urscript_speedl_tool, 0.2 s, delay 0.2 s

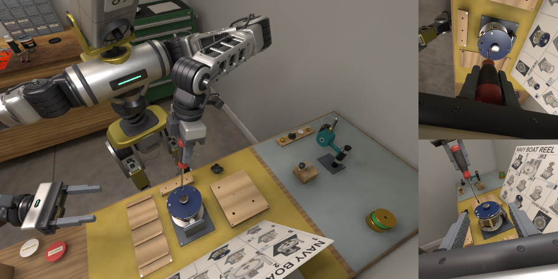R -304 455 209, 97 18 17, 17 0 -98, 66. L -84 412 318, -19 97 -16, 41 -7 -91, 29. Base. Camera 692, -3 75 66, 100 5 0

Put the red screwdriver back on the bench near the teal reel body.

speedl(in_tool([0.047, -0.041, 0.105, 0.36, -0.48, -0.18]), a=5) # right
rq_move(118) # right
speedl(in_tool([-0.017, -0.028, 0.027, 0.05, -0.41, -1.43]), a=5) # left
rq_move(255) # left
set_base([0.000, 0.000, 0.00])
